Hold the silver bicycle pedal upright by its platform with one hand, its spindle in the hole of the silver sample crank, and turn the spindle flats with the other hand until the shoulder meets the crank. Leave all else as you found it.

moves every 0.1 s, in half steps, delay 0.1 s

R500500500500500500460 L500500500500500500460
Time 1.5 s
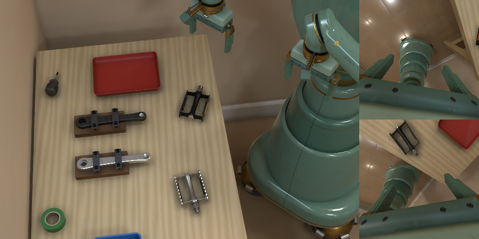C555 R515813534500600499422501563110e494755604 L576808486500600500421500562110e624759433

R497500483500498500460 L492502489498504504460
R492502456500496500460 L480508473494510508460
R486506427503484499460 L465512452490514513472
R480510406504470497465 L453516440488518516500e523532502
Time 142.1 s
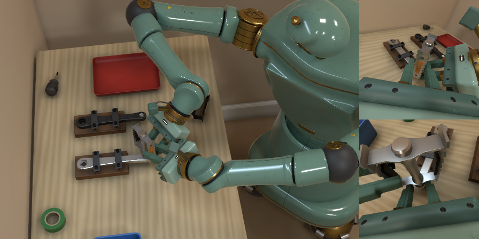C555 R471848463448571453433500575027e468801550 L473832457425538555559500581023e583797424

R498498504501420498500 L516492521502472501500
R499498502501420498500 L511494523502470501500
R499498502499422497500 L507496523500468500500
R499496502498434499500e509510533 L505496522500470500500
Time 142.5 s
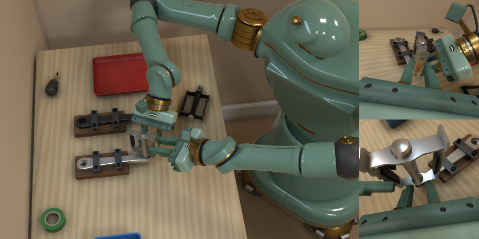C555 R470847464486571431402500520027e470812573 L476831462414538535538500593023e588788424

R497498501498448499500 L501498516502472501500
R499498497498470499500 L501498507502482501500
hold
hold
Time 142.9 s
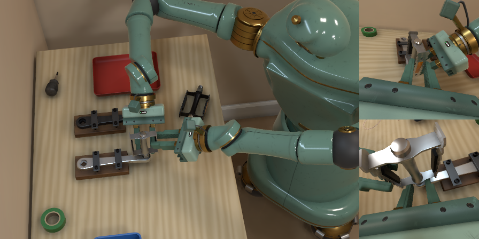C555 R470847464503571429400500495027e470812575 L476831464410537523525500597022e587786426

R499500497500500500500
hold
L502500501500500500500
R502500496500500500485
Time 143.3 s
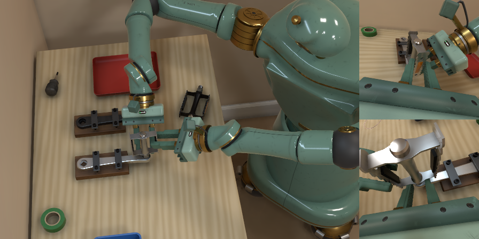C555 R469847464503571429400500495026e470812575 L476831464410537523525500597022e587785426

hold
R501500494500504500500
R501502494500520500500 L502498496500510500500
R502502492499538502500 L502498490500522500500
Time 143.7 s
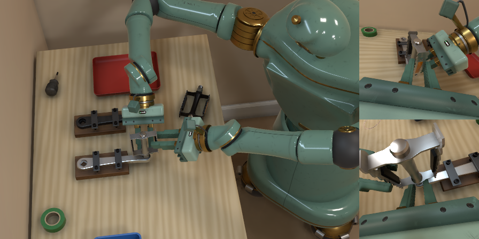C555 R470847464500571429400500500019e470812575 L476831464411537525527500596022e587786425

R502502492499558502500 L501498483500530500500
R502502492500572500500 L499498479500532500500
R502502492498580499500e486466431 L493500477502532501500
R500500491497580501500 L486500478502530501500
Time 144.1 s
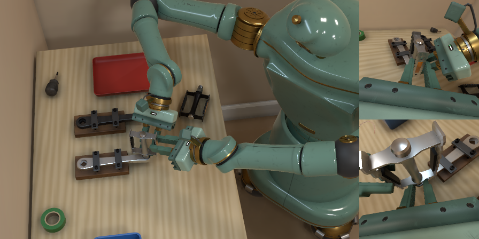C555 R470848464466571439412500548019e469808567 L476831460419537546550500587023e588792422

R500500491496580503500 L482502482500528500500
R500500491495582502500 L478504485501528498508
R498500490495580502500e519440372 L476504491501528498500
R497500492495580502500e533430374 L474506494500530500500
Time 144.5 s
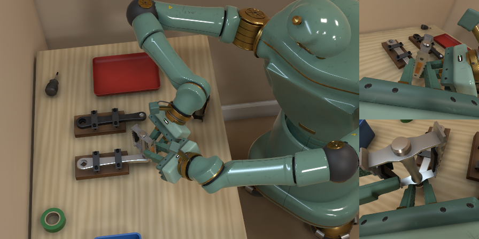C555 R471848464437571469455499589019e470796542 L472831457431537562567500574023e580799426

R496498494496568503500 L473508496500526500500
R495498496496554503490 L479506501500520500508
R495498496496532503500 L490498506500510500508
L496498509500502500500
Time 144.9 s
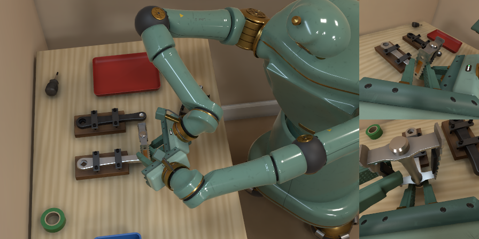C555 R471848463430571493491501600019e476787528 L469832456442537573578500563021e570810438

L496498509500498500508
R494498499
hold
hold
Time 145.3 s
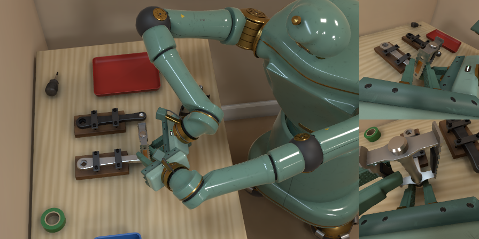C555 R471849463430571494493501600018e477787527 L469832456442537573578500562021e569812440

R498498499502504501510
R500498500502502501509 L494500508
R502498501504486502500 L497502505498492499500
R502496501504464502500 L506500505498484499500
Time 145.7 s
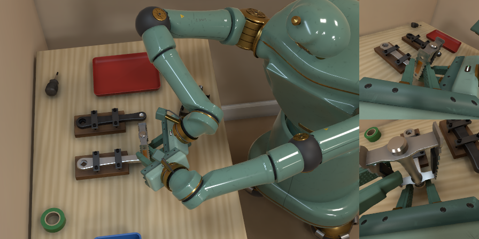C555 R471849463430571493491502600027e477787527 L468832456442537573578500563021e569812441

R501496503503442499500 L520496509500476500508
R500498504503426499500 L528492511500472500500
R499498506502418501500 L529492514501472498500
R499498506500416500500 L527490517503472499508
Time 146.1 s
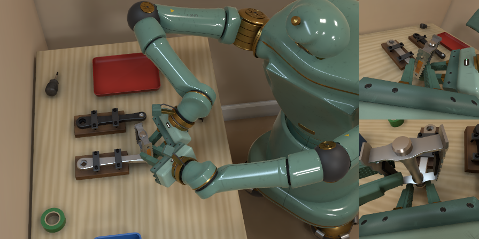C555 R471848463440571464449500586027e470796542 L471832456429538560564501576022e580800426

R497498505501418498500 L525490521502472501500
R498498504501416498500 L522490524502470501500
R498498504501416498500 L515492525502468501508
R496498503499420497500 L508496526501466498500
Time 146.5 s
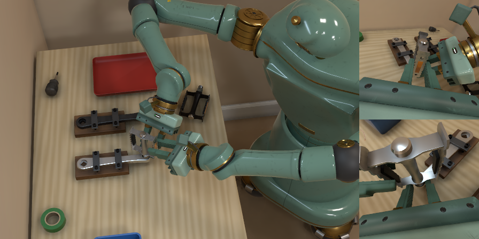C555 R470848464471572437409499542027e468809566 L475832460418537543546500589023e588792422

R496496503498432499500 L505498522501468498500
R497496501498446499500 L501498516500472500500
R500496500498468499500 L501500507500482500508
hold
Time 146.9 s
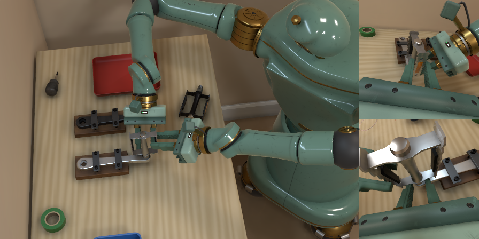C555 R470847465501571429400500498027e470813575 L476831464411538524526500596022e587785426

R501498498500498500500 L502500501
hold
L502500501500500500508
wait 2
R501498498500500500481
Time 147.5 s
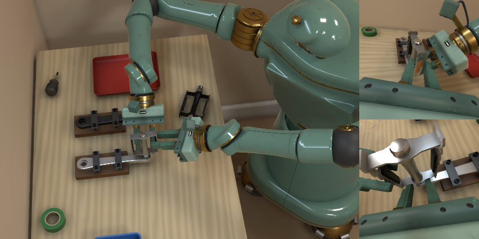C555 R470847465503571429400500495027e470813575 L476831464410538523525500597022e587785427

hold
hold
hold
R502498496497508501500 L502498496502504501500
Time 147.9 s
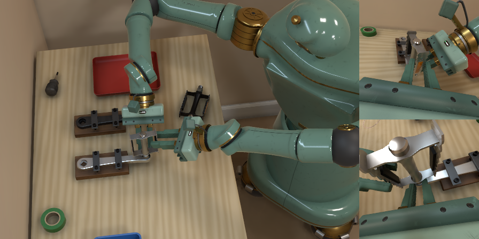C555 R469847465503571430400500495015e470813575 L476832464410538523525500597022e587785427

R502498496497528501500e501490498 L502498492502516501500
R503500495500548500500 L501498485500526500500
R503500495499564502500 L499498479500530500500
R503500493499574502500 L496498476500532500500
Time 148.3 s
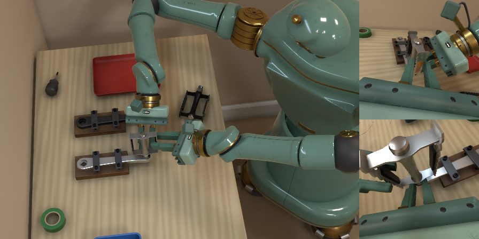C555 R470847465490571430401500514015e470811575 L476831463414538533536500593022e588788424

R503498493497580501500 L490498475500530500500
R502498492496582503500e487454396 L484500479500530500500
R502498492496580503500e497446381 L479502483502530501508
R500498491495580502500e511438375 L478502490502530501500
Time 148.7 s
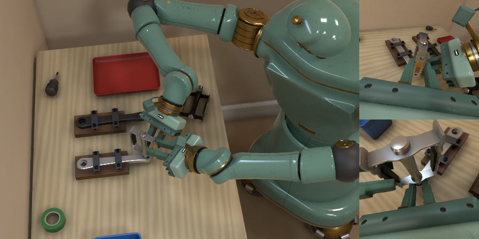C555 R471848465453571448425499566015e468805559 L475831458424538552556500583023e586794422

R500498491495580502500 L475504492500528500500
R499496493496576503500 L475506497500528500500
R496496494496562503500 L478506500501522498508
R495496496496544503500 L487500505500516500508
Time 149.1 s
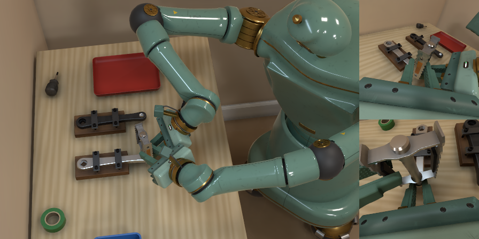C555 R472848464432572482474499597015e473791533 L470832456437537568573500568022e575805431

R496496498496520503500 L494496508499508502508e473534543
Le491510514
R496496500501504503500
hold
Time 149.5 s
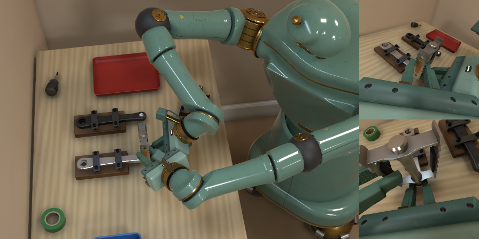C555 R472849463430571494493501600015e476788527 L469832456442537573578500562021e568813441

hold
R496496498
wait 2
R496496500503502504512
hold
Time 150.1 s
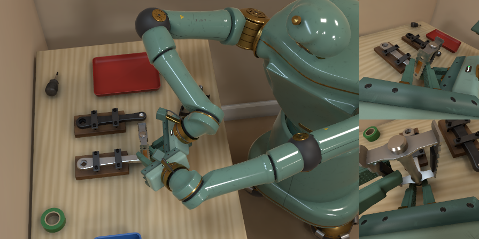C555 R472849463430571494493501600017e477788526 L469832456442537573578500562021e568813441

hold
hold
R500498500502496501500 L497502507499496497500
R500498500503478499500 L500502504499488497500
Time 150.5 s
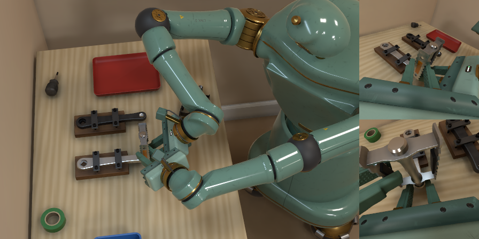C555 R471848463429570494493501600027e476788527 L469832456442537573578500562021e568813441

R499496502504456500500 L510498507498482499500
R500498504503436499500 L524494509500476500508
R500498504502424501500 L528492511500472500500
R497498505502420501500 L529490514502470501508
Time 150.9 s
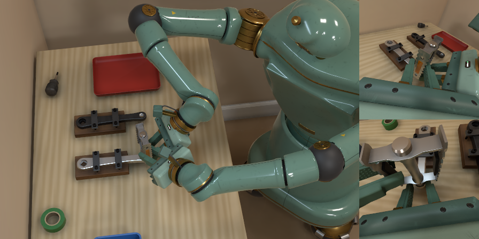C555 R471848463436571470458500591027e471795538 L471832456432538563568500574022e577803429

R498498504501418498500 L527490517502472501500
R498498504501416498500e506548618 L524490520502472501508
R498498504501416498500 L517492524500470500500
R498498504501416498500 L511494523500468500500
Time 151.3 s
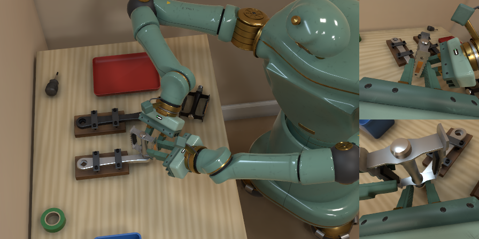C555 R470848464464572440414500551027e468808563 L475832459420537546550500587023e587794422

R498498504498422499500 L507496523503468499500
R497496501498436499500 L504498520502468501500
R498496499498454499500 L500498513500474500500
R499496497498474499500 L501498507500486500500
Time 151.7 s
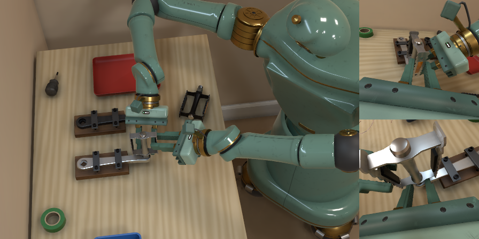C555 R470847464498571430400500503027e470812575 L476832464411537527529500596022e588787425

R499498497 L501500503500496500508
hold
hold
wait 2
R500498496500500500485
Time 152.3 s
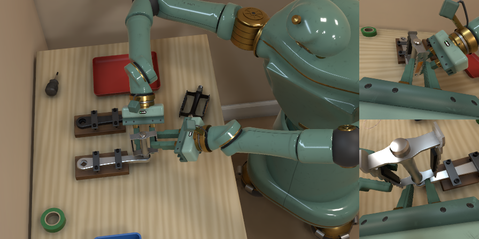C555 R469847465503571429400500495027e470813575 L476832464410537523525500597022e587785427

R501498494500504500500 L501498498500502500500
R503500495500520500500 L503498495500512500500
R503502493499540502500 L501498489500522500500
R503502493499558502500 L499498484500528500500
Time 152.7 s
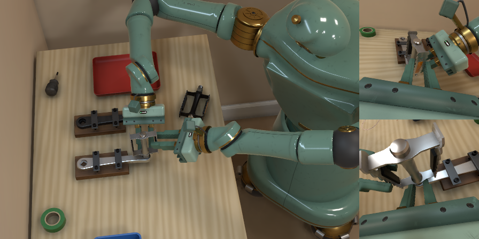C555 R470847465497571430400500505019e470812575 L476832464412537529531500595022e588787424

R503502493497572501490e490474455 L499498479500530500500
R502500492498578499500 L493500477502530501500
R502500492497582501500 L488500479502530501500
R500500491496582503500 L480502482500528500500
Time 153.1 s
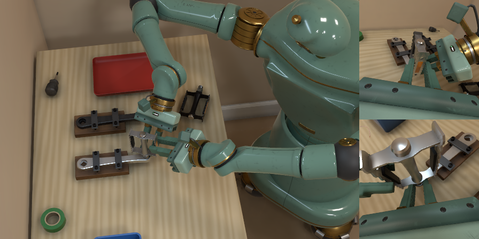C555 R470848465466571439412500548018e469808567 L476831460420537546550500587023e588792421

R500500491495580502500 L476502486500528500508
R498498490495580502500e517440375 L473504492501528498500
R497498492495580502500 L473506496501528498500
R496498494496568503500 L474508499498524499500
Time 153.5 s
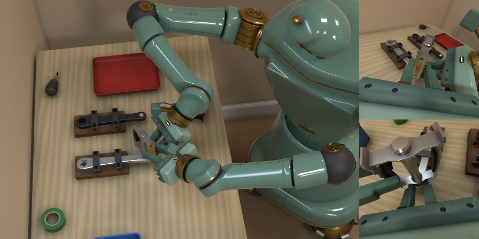C555 R471848464437572470456499590018e470797542 L472831457432537563568500574023e580801426

R495498496496550503500 L483502503500520500508
R495498497496528503500 L492498507502510501508
L494500508500502500500e485518532
R494498499501506503500 L494500508
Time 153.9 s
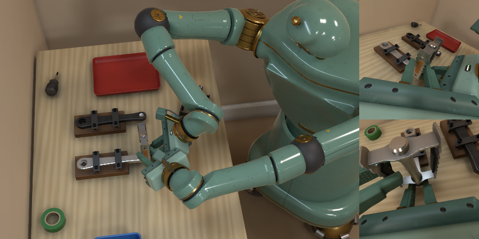C555 R472848463430571494493501600018e476788527 L469832456442537573578499562021e569813440

hold
hold
hold
R498498499501504503510
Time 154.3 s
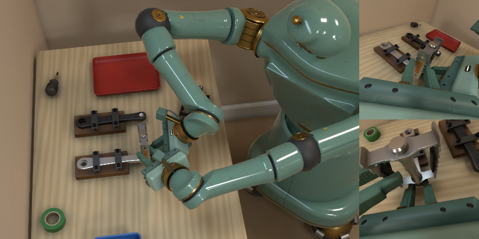C555 R472848463430571494493501600018e476788527 L469832456443537573579500562021e568814442

R500498500502500501509 L494500508500496500500
R500498500504484502500 L496504505498490499500
R502496501504464502500 L505500507498484499508
R501496503502442501500 L518496509500478500508
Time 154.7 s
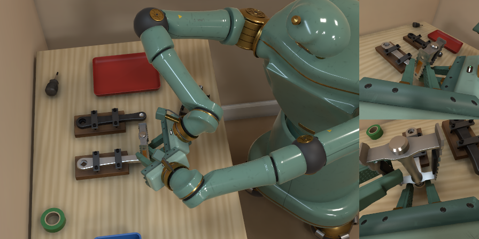C555 R471848463431571486480500598027e474791531 L469832456438538569575500567020e573808434

R499498506501426498500 L528492511500472500500
R497498507501420498500 L531490515500470500500
R497498505500418500500 L529490518503472499508
R498498504500418500500 L524490520503472499508
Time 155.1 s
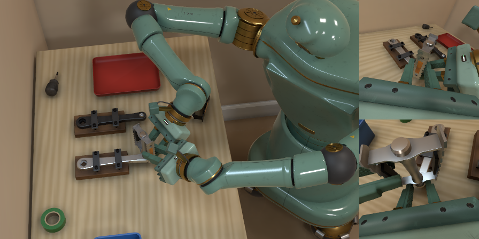C555 R471848464449571451431500572027e467805555 L473832457425538554558500581023e585796423

R499498506500416500500 L520492523502472501500
R498498504501416498500 L514494522500468500500
R496498503501420498500 L508496524500468500500
R497496501498432499500 L505498522500468500500
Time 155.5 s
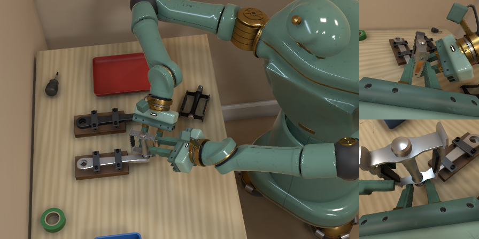C555 R470848464485572432402500521027e470812573 L476832462414538535538500592023e588788423

R497496501498446499500e505502518 L503498517502472501500
R498498499498468499500 L501500507500482500500
hold
L502500501501500498508
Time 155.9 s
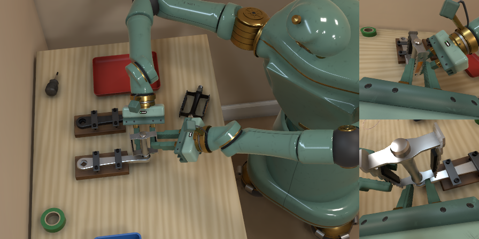C555 R469847465503570429400500496027e470812575 L476832464410537523525500597022e587785426

hold
hold
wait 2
R501500498500500500481 L500500500
hold
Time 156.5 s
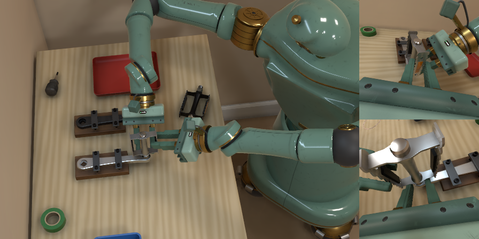C555 R469847465503570429400500496027e470813575 L476832464411538524526500597022e587784427

hold
hold
R502498496500510500500 L501498498500504500500
R503498495500528500500 L502498492502514501500
